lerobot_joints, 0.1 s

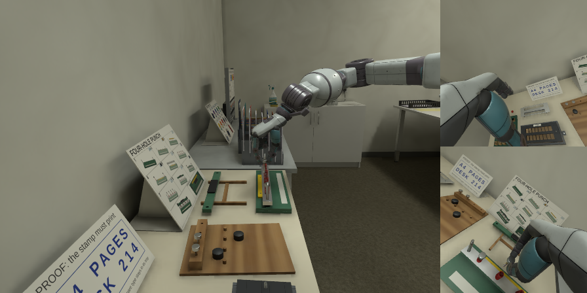R joints 112 86 -96 122 55 -52 50, 638 -435 156, 5 0 -100, 100 -2 5, 5, tips 21 39 153, 24 72 155, 9 56 78. L joints 136 41 -71 99 76 -103 61, 724 149 590, 0 0 -100, -99 -12 0, 119, tips 22 14 152, 30 -130 154, 6 -130 154. Torso joints 449. Camera 868 541 479, -7 -96 -26, -100 8 -4
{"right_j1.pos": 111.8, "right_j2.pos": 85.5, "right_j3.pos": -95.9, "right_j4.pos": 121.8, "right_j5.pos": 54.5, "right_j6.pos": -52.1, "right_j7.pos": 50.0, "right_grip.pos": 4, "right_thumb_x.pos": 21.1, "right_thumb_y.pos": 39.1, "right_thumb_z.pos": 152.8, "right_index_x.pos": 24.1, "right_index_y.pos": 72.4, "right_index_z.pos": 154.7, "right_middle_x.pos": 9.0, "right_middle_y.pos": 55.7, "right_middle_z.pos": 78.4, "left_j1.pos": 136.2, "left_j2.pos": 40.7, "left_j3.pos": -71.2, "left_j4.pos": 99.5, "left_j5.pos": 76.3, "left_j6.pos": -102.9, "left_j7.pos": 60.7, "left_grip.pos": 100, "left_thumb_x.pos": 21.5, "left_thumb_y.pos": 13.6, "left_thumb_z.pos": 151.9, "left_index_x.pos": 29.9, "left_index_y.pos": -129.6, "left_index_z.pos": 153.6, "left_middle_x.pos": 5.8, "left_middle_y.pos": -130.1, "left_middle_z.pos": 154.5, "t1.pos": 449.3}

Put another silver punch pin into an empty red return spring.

{"right_j1.pos": 110.7, "right_j2.pos": 86.7, "right_j3.pos": -96.3, "right_j4.pos": 121.7, "right_j5.pos": 54.3, "right_j6.pos": -50.8, "right_j7.pos": 49.2, "right_grip.pos": 0, "right_thumb_x.pos": 22.6, "right_thumb_y.pos": 47.6, "right_thumb_z.pos": 150.8, "right_index_x.pos": 25.6, "right_index_y.pos": 63.9, "right_index_z.pos": 152.7, "right_middle_x.pos": 9.0, "right_middle_y.pos": 55.7, "right_middle_z.pos": 78.3, "left_j1.pos": 136.2, "left_j2.pos": 40.6, "left_j3.pos": -71.2, "left_j4.pos": 99.3, "left_j5.pos": 76.2, "left_j6.pos": -102.8, "left_j7.pos": 60.5, "left_grip.pos": 100, "left_thumb_x.pos": 21.5, "left_thumb_y.pos": 13.6, "left_thumb_z.pos": 151.9, "left_index_x.pos": 29.9, "left_index_y.pos": -129.6, "left_index_z.pos": 153.6, "left_middle_x.pos": 5.8, "left_middle_y.pos": -130.1, "left_middle_z.pos": 154.5, "t1.pos": 449.3}
